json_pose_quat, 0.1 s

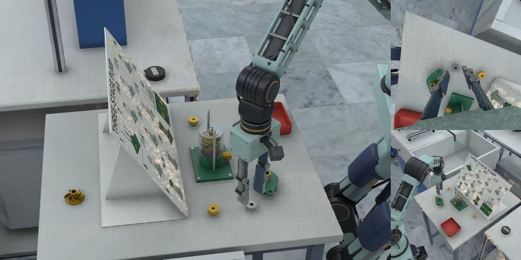R 426 344 56, 0 0 -100, 68 73 -1, 41. Base. Camera 462 1404 1059, 7 -78 -62, -100 -8 0
{"arm": {"position": [0.426, 0.344, 0.056], "rotation": [0.002, -0.365, -0.931, 0.002], "gripper": 0.041}, "base": [0.000, 0.000, 0.000]}

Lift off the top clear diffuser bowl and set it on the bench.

{"arm": {"position": [0.433, 0.335, 0.105], "rotation": [0.002, -0.421, -0.907, 0.002], "gripper": 0.048}}
